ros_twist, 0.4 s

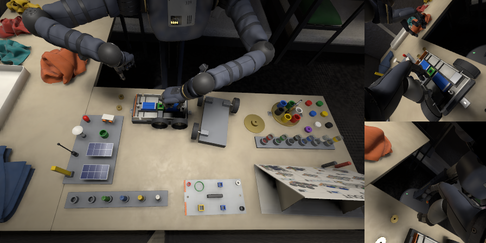R 271 -290 134, 0 0 -100, -98 19 0, 43, tips 15 18 124, 24 76 125, 7 76 125, -10 40 66, -21 39 59. L 464 -100 111, 2 -2 -100, 49 87 0, 32, tips 14 -23 124, 23 -71 126, 6 -70 125, -10 -41 63, -21 -38 57. Base. Camera 864 -182 744, -44 15 -89, 20 98 6

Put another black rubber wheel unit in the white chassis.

right_twist: {linear: {x: 0.000, y: 0.000, z: 0.000}, angular: {x: 0.00, y: 0.00, z: 0.00}}
right_gripper: {position: 0.043}
right_thumb: {thumb_x: 0.000, thumb_y: 0.000, thumb_z: 0.000}
right_index: {index_x: 0.000, index_y: 0.000, index_z: 0.000}
right_middle: {middle_x: 0.000, middle_y: 0.000, middle_z: 0.000}
right_ring: {ring_x: 0.000, ring_y: 0.000, ring_z: 0.000}
right_little: {little_x: 0.000, little_y: 0.000, little_z: 0.000}
left_twist: {linear: {x: -0.004, y: 0.198, z: 0.027}, angular: {x: 0.00, y: 0.00, z: -1.05}}
left_gripper: {position: 0.033}
left_thumb: {thumb_x: 0.000, thumb_y: 0.000, thumb_z: 0.000}
left_index: {index_x: 0.000, index_y: 0.000, index_z: 0.000}
left_middle: {middle_x: 0.000, middle_y: 0.000, middle_z: 0.000}
left_ring: {ring_x: 0.000, ring_y: 0.000, ring_z: 0.006}
left_little: {little_x: -0.001, little_y: -0.004, little_z: 0.003}
cmd_vel: {linear: {x: 0.000, y: 0.000}, angular: {z: 0.000}}
